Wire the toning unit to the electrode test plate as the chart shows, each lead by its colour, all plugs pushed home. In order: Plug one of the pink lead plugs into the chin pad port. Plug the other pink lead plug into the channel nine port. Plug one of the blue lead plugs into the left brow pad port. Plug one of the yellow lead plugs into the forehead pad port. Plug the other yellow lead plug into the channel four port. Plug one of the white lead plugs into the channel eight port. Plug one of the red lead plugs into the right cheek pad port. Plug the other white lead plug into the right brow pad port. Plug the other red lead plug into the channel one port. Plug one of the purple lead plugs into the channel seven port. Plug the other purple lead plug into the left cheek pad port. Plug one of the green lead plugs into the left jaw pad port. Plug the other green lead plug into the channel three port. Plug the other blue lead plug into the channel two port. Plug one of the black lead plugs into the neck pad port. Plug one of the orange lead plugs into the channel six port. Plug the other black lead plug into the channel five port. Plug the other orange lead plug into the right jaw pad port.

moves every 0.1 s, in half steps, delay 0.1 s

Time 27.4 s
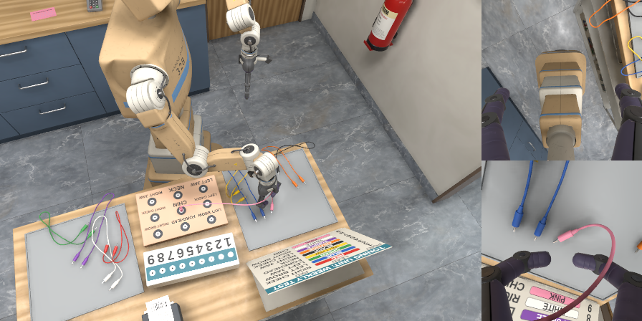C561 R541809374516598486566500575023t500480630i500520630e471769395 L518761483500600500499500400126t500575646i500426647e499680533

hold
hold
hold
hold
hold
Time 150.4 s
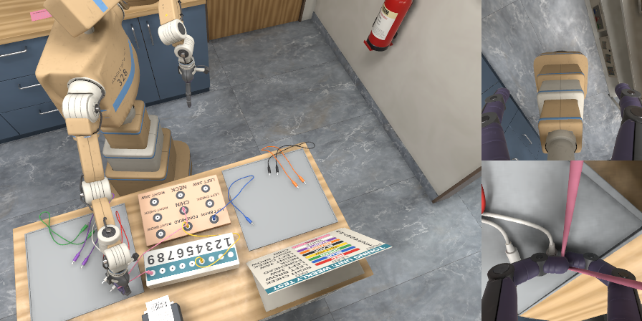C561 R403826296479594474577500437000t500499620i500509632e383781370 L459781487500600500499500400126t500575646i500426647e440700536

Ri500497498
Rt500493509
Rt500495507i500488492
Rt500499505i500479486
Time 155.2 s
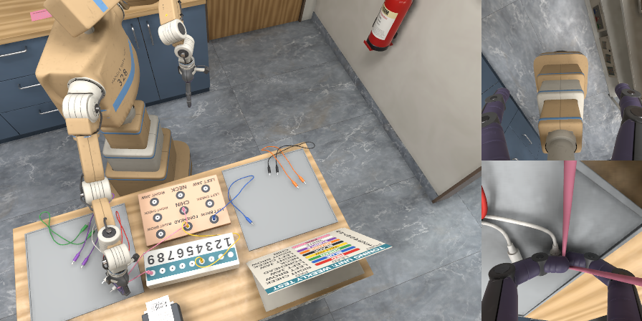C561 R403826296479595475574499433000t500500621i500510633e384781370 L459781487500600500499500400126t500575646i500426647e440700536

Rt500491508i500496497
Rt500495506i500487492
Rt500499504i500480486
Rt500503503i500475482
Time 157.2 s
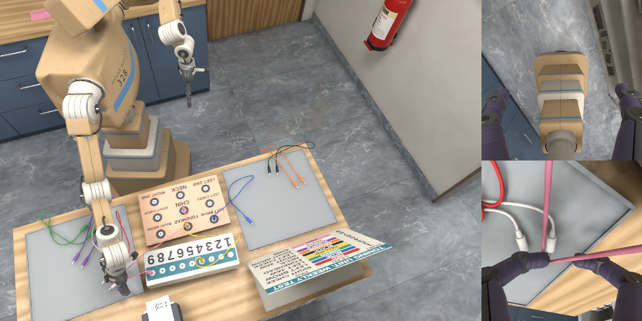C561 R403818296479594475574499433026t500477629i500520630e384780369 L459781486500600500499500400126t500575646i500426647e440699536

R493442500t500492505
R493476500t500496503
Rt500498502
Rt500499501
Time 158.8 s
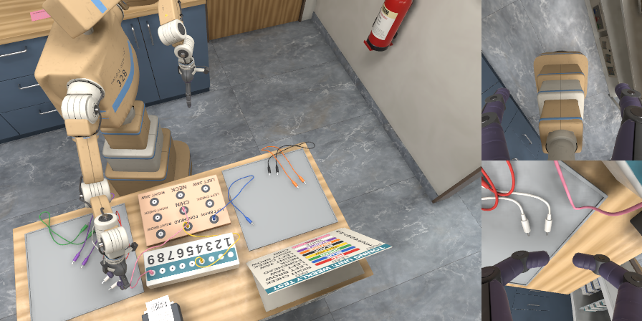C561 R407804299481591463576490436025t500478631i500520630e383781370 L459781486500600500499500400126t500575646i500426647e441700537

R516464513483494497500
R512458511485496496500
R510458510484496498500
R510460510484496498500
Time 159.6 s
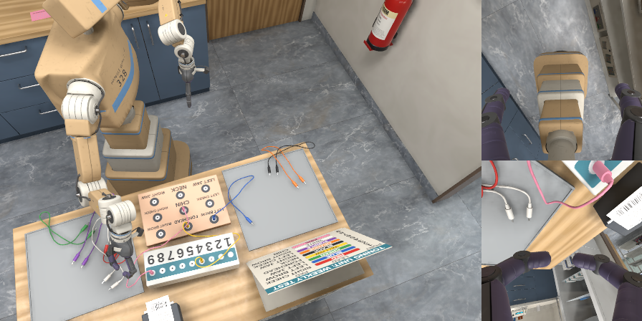C561 R414790302487581442580474446023t500480630i500520630e379782371 L459781486500600500499500400126t500575646i500426647e441700536

hold
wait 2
R498498501
R497498499
hold
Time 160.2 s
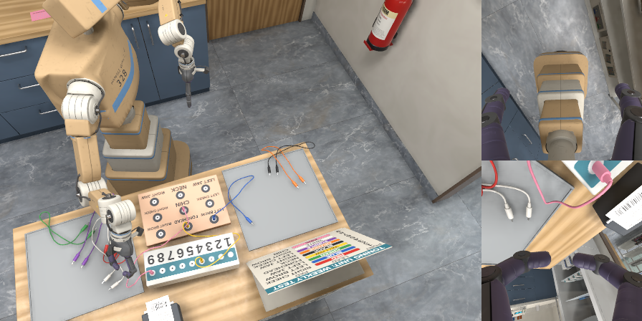C561 R414790302487580442580474446023t500480630i500520630e379783371 L459781486500600500499500400126t500575646i500426647e441700536

hold
hold
R484508494510504500500
R468522485519508504500
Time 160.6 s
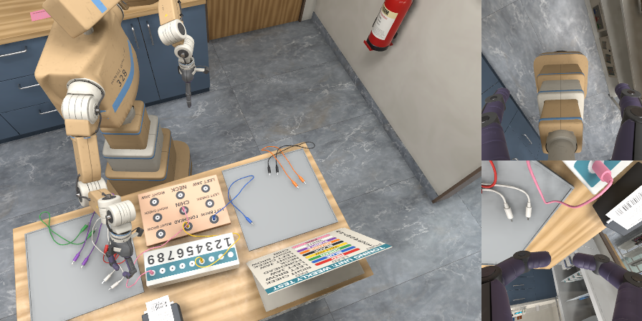C561 R414790302487581443580474446023t500480630i500520630e379783371 L459781486500600500499500400126t500575646i500426647e441700536

R461532478527508504500
R458538478532508505500
R460544481532510505500
R467544484528510505500
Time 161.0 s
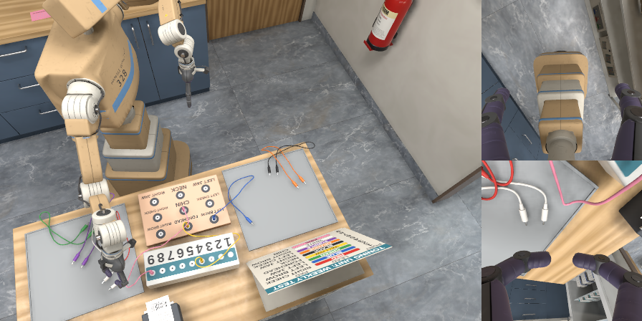C561 R405799297481591463577490436023t500480630i500520630e383780369 L459781486500600500499500400126t500575646i500426647e441700536

R480540492519506504500
R490534500
R497516502501502502500
R497504502
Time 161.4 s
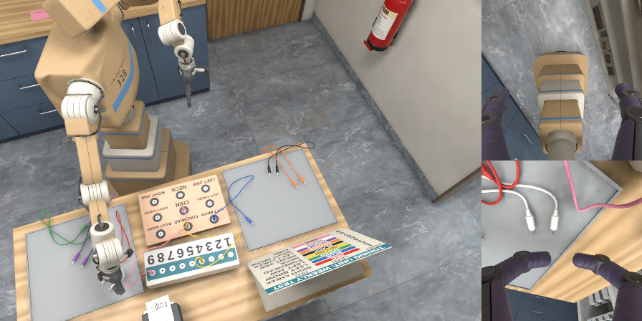C561 R402808296478594475574500433023t500480630i500520630e385777366 L459781486500600500499500400126t500575646i500426647e441700537

hold
hold
R494520506501506497500
R491542508501512497500
R490552510500514500500
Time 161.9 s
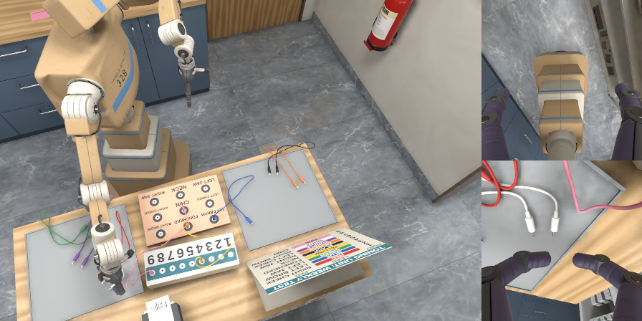C561 R402810296478594476572500431023t500480630i500520630e384778367 L459781486500600500499500400126t500575646i500426647e441700537

R491554508500512500500
R496546505499508498500
R500538500
R504528495500500500500
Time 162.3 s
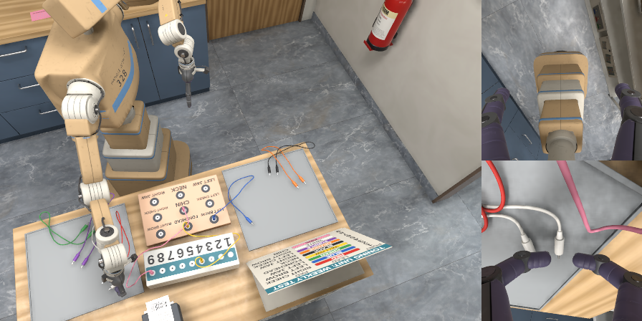C561 R400822297476595478566500425023t500480630i500520630e383780369 L459781486500600500499500400126t500575646i500426647e441700537

R506516494t500504500i500495500
R502510499
Rt500503500
Rt500502501i500496501
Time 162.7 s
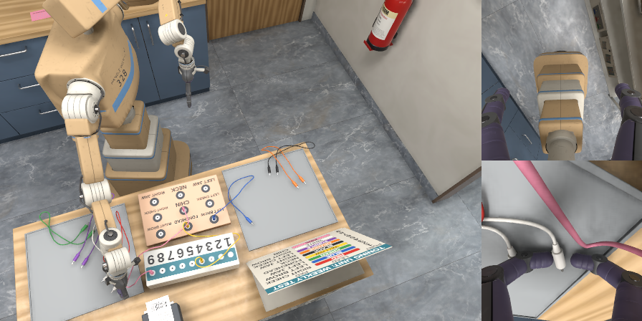C561 R401827296476595479566500425017t500483629i500516630e384779368 L459781486500600500499500400126t500575646i500426647e441700536

Rt500502501i500496501
Rt500502501i500496501
Rt500503501i500496501
Rt500501499i500497498
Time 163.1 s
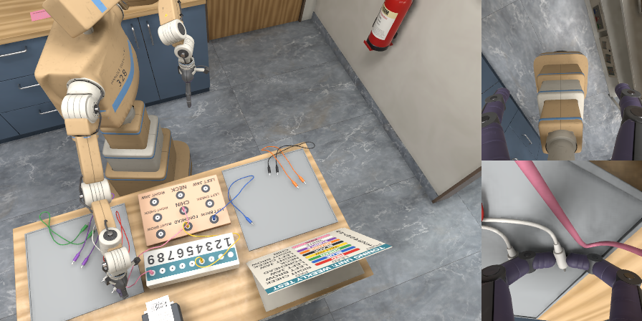C561 R401827296476595478566500425010t500486629i500512630e384779368 L459781486500600500499500400126t500575646i500426647e441700536

Rt500506496i500489493
Rt500511493i500482488
Ri500481488
Rt500512494i500480488
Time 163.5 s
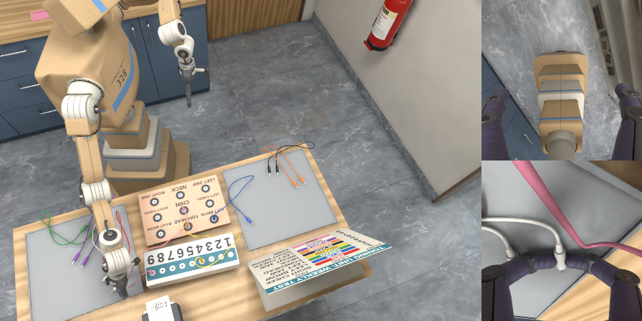C561 R402827295476595478566499425006t500488628i500510629e384779368 L459781486500600500499500400126t500575646i500426647e441700536

hold
hold
Ri500480487
hold
R497492502
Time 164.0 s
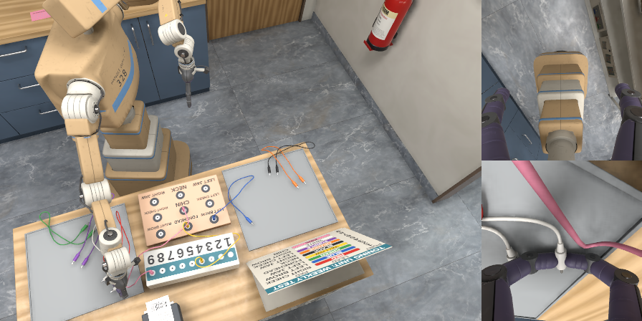C561 R402827295476595478566499425006t500488628i500510629e384780368 L459781486500600500499500400126t500575646i500426647e441700536

R493486500
R484480494t500510494i500481487
R476478490t500507497i500486492
R468474485t500504499i500491495
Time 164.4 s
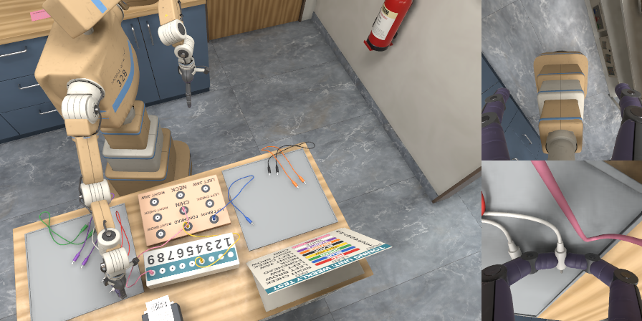C561 R400825295476595479566500425005t500488628i500510630e384779368 L459781486500600500499500400126t500575646i500426647e441700536

R463472484
R467470486
R473464489
R484450494496504498500
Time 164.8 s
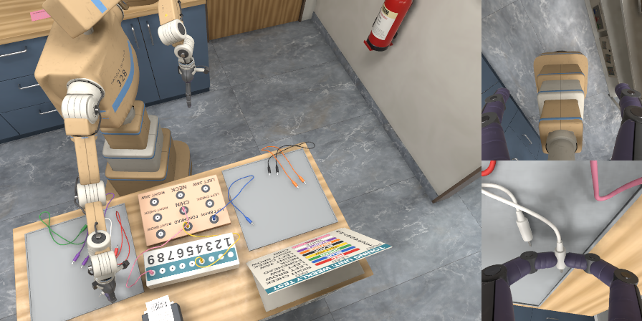C561 R393820291476595479566500425006t500487629i500510630e381777366 L459781486500600500499500400126t500575646i500426647e441700537

R493440500490508492500
R496436505475520478500t500506497i500490494
R496440508461532464500t500507496i500487492
R494438506453538455500t500508495i500485490
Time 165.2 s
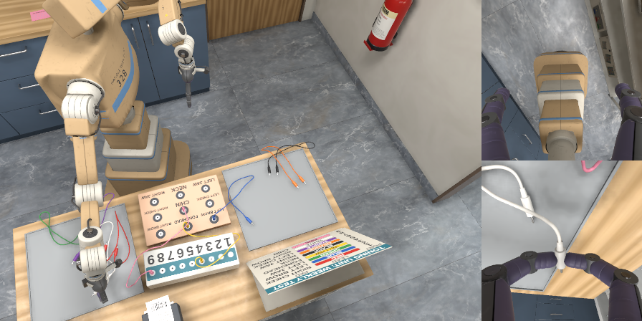C561 R392809290482594471560487421006t500487629i500510630e379778366 L459781486500600500499500400126t500575646i500426647e441700537

R494438506453538452500t500510494i500484489
R496438505457540447500t500511493i500482487
R498436504458540441500t500512493i500480486
R499432506459540439500i500480485
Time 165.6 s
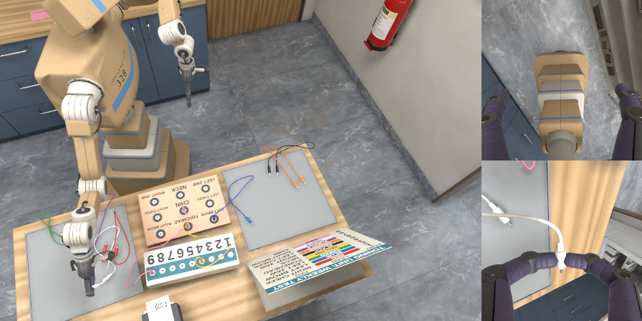C561 R391795290502582443523444421005t500488629i500510630e379788377 L459781486500600500499500400126t500575646i500426647e441700536

R506430508462542436500t500513493i500479485
R523430513463542431500
R541436518465540430500
R563450522468540428500
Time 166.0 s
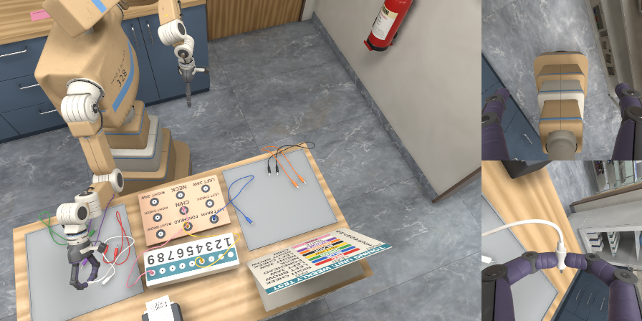C561 R394780291515557419468425442005t500488629i500510630e390793387 L459781486500600500499500400126t500575646i500426647e441700536

R584466528473540424500
R600486536479540422500e530508540
R610502541484540426500e605496562
R618506543490540439500e628480568
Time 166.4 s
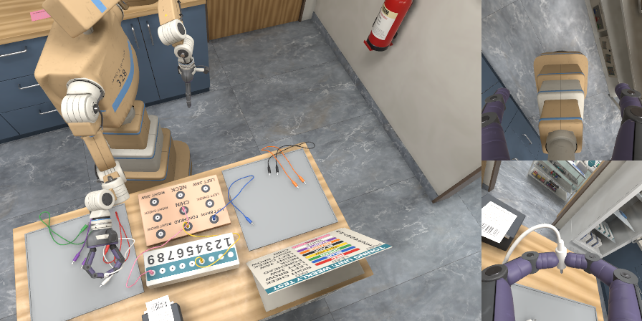C561 R411772296513531406418449472005t500489629i500510630e391797396 L459781486500600500499500400126t500575646i500426647e441699536

R620508542494538448500
R605530538498532458500
R583558530499528470500
R555578521497522478500t500512493i500480487
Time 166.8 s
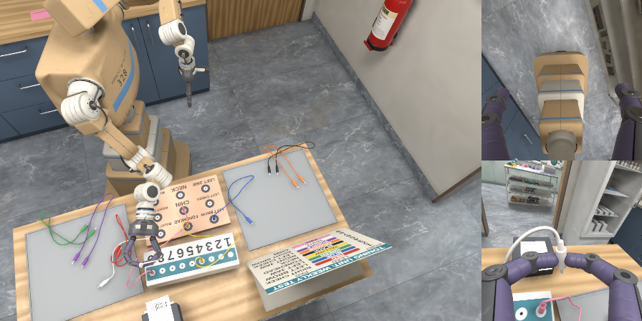C561 R435776304497524403401485500005t500489629i500510630e415791409 L460781486500600500499500400126t500575646i500426647e441699536

R524582510496514483500t500513492i500478485
R505576504498506489500t500510494i500482489
R499560503498502494500t500507497i500487493
R498532504t500506497i500489494
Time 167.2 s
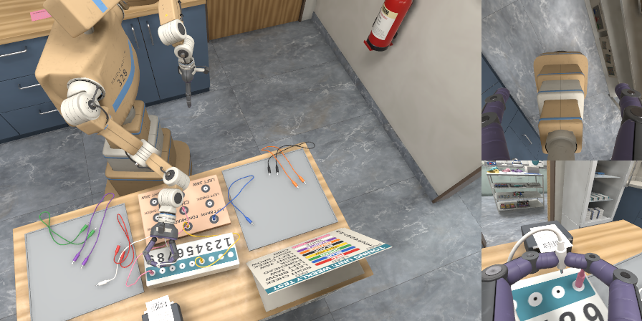C561 R443794306488523403401498512005t500489629i500510630e418790414 L459781486500600500499500400126t500575646i500426647e441699536

hold
hold
R498496501
hold
hold
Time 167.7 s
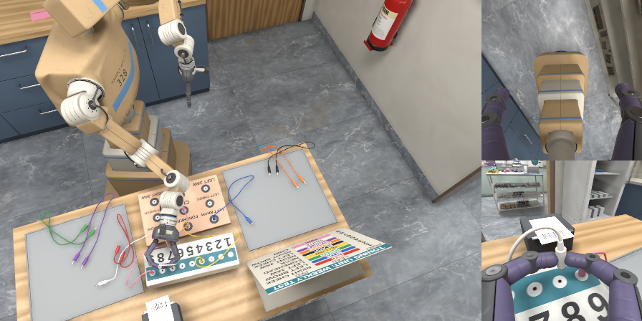C561 R443799307488523403401500512006t500488629i500510631e417791415 L459781486500600500499500400126t500575646i500426647e441699536

R496502501501500497500
R497510499500500493500
R497516499500500490500
R497518499502500492500
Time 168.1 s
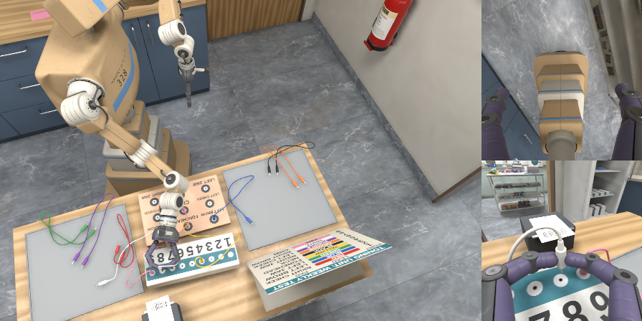C561 R443801306489523403401503512006t500488629i500510631e416791415 L459781486500600500499500400126t500575646i500426647e441699536

R498512501501500494500
R498506501
R497504502
R497504502
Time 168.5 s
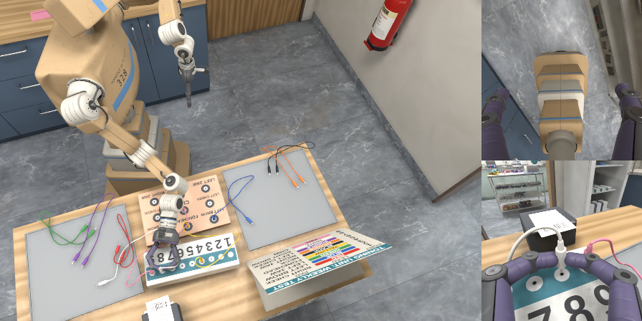C561 R443804306489524404401506512006t500488629i500510631e416792415 L459781486500600500499500400126t500575646i500426647e441699536

R497506502
R497506502
hold
Rt500508496i500486492
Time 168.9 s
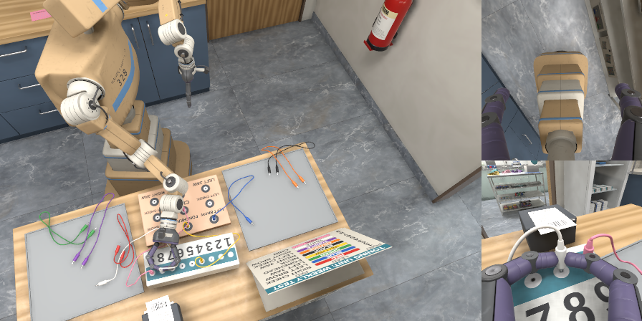C561 R443805306489524403401506512006t500488629i500510631e415792415 L459781486500600500499500400126t500575646i500426647e441699536

R498500501t500509495i500484490
Rt500511494i500482489
Rt500513492i500479486
R497508502t500514491i500477484
